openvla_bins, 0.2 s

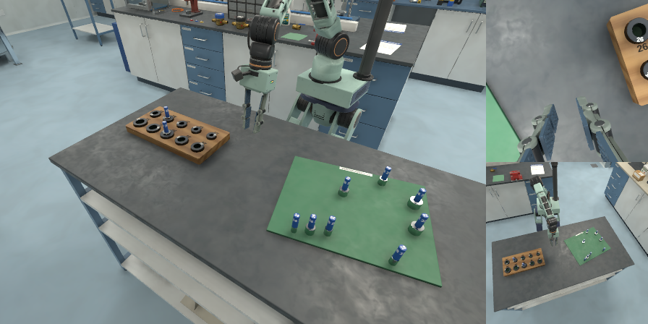R 28 -123 865, -11 83 54, -80 -40 45, 30. Base. Camera 617, -1 -76 -65

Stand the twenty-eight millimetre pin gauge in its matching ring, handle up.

160 143 114 129 129 127 56 128 128 128
